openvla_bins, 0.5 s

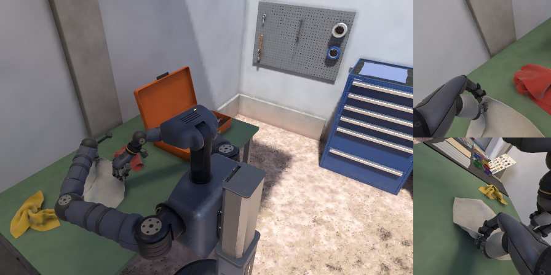R -411 197 1345, -8 84 54, -85 24 -48, 0, tips 16 41 122, 23 55 124, 6 53 124, -10 43 56, -22 42 51. L -553 111 1375, 8 68 73, 71 47 -52, 2, tips 14 -39 124, 23 -55 125, 6 -55 125, -11 -43 56, -22 -42 51. Base. Camera 1803, 1 -82 -58

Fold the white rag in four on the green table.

133 90 91 121 123 138 0 128 128 128 128 128 128 128 128 128 128 128 128 128 128 128 134 92 94 135 131 123 0 128 128 128 128 128 128 128 128 128 128 128 128 128 128 128 128 128 128
